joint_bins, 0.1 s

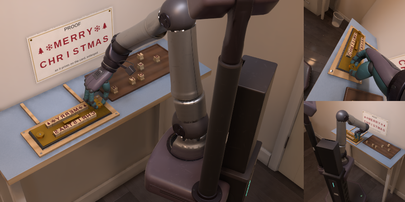R joints 20 13 -5 118 49 55 -114, 420 -39 35, 0 0 -100, 54 84 0, 17, tips 15 30 124, 24 63 125, 6 62 124, -10 41 57, -21 40 52. Torso joints 566. Base. Camera -205 874 1013, 31 -68 -66, -90 -43 2

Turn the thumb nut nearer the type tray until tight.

121 118 130 139 131 98 164 7 128 128 128 128 128 128 128 128 128 128 128 128 128 128 128 128 128 128 128
